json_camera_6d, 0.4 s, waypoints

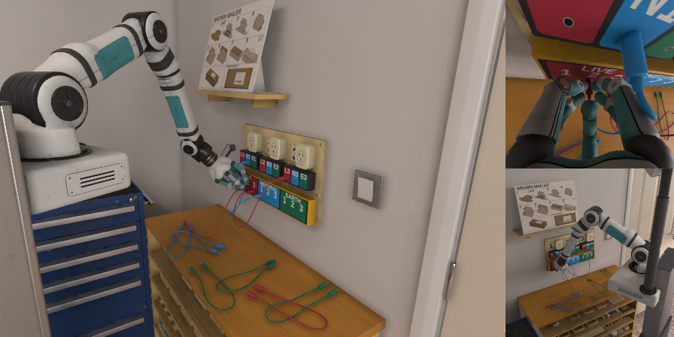R -47 67 1240, 69 63 36, -11 58 -80, 21, tips 0 -18 147, 17 -6 147, 9 14 147, 12 -17 94, -16 -4 147. Camera 593, 2 -97 -26
{"arm": {"position": [-0.047, 0.067, 1.240], "rotation": [0.719, -0.511, -0.472, -0.112, 0.585, -0.803], "gripper": 0.021, "thumb": [0.000, -0.018, 0.147], "index": [0.017, -0.006, 0.147], "middle": [0.009, 0.014, 0.147], "ring": [0.012, -0.017, 0.094], "little": [-0.016, -0.004, 0.147]}}

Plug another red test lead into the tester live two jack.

{"arm": {"position": [-0.069, 0.050, 1.222], "rotation": [0.718, -0.510, -0.473, -0.111, 0.586, -0.802], "gripper": 0.021, "thumb": [0.000, -0.018, 0.147], "index": [0.018, -0.006, 0.147], "middle": [0.009, 0.014, 0.147], "ring": [0.012, -0.017, 0.094], "little": [-0.016, -0.005, 0.147]}}
